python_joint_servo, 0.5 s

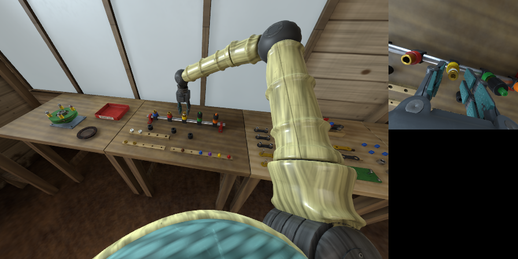R joints 121 30 37 84 125 61 65, 862 -259 122, 0 0 -100, -54 -84 0, 44. Torso joints 662. Head -22 43. Camera 127 -32 666, 67 -28 -69, -38 -93 0
arm.servo_j([2.106, 0.521, 0.640, 1.466, 2.180, 1.058, 1.132])
arm.gripper.move(0.044)
torso.move(0.662)
head.move(-0.389, 0.755)

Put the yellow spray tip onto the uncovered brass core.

arm.servo_j([2.211, 0.585, 0.613, 1.608, 2.156, 1.064, 1.179])
